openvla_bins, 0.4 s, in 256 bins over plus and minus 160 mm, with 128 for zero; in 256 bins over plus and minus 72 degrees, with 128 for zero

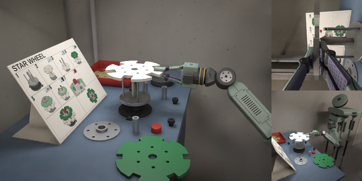R 88 -71 1043, -96 -12 26, -1 92 39, 10. Base. Camera 1380, -1 -92 -39

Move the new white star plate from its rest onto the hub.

128 135 131 128 128 128 0 128 128 128
